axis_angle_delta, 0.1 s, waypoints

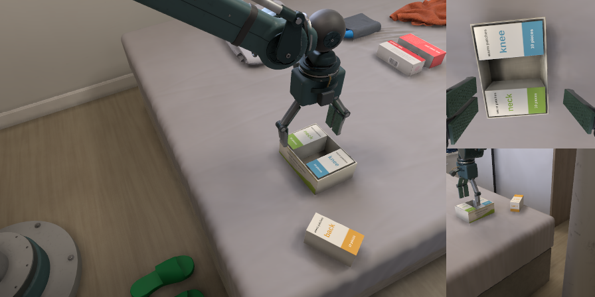R 994 576 107, 0 0 -100, -77 -64 0, 140. Camera 1050 -84 750, -30 61 -73, 93 36 -8

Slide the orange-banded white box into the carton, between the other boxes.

position: 1.4 -3.7 1.0; rotation: -0.01 0.00 -1.00 8.0
